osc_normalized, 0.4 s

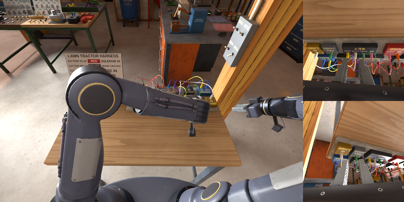R 455 -424 177, 56 32 -76, -49 87 1, 22. L 449 -170 178, 63 -9 -77, 14 99 0, 22. Base. Head 0 49. Camera 50 -2 693, 66 0 -75, 0 -100 0

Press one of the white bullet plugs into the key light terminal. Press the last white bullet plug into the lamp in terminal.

done
